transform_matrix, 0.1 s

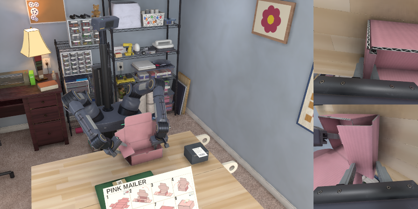R 522 -54 76, -33 69 -64, 2 -68 -74, 49. L 524 182 22, -40 0 -92, 2 -100 0, 9. Base. Camera 1902 -429 1120, -81 36 -46, 40 92 1
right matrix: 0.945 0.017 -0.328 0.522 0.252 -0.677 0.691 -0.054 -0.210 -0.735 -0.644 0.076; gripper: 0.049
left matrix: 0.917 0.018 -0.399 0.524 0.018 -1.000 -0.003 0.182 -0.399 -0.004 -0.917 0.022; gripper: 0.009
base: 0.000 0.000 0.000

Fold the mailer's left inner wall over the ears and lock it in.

right matrix: 0.912 0.022 -0.409 0.523 0.287 -0.747 0.600 -0.041 -0.292 -0.665 -0.688 0.079; gripper: 0.048
left matrix: 0.905 0.020 -0.425 0.522 0.019 -1.000 -0.006 0.182 -0.425 -0.003 -0.905 0.018; gripper: 0.000
